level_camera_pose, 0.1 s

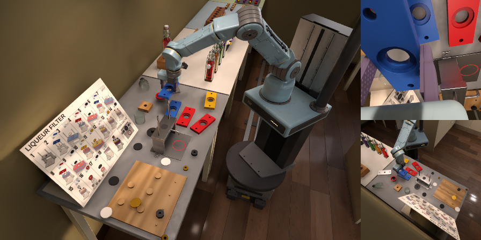R -21 700 953, 1 100 1, 93 0 -36, 55. Base. Camera 1689, 1 69 72, 100 -1 0
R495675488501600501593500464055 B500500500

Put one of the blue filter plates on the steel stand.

R490668478501600501593500464046
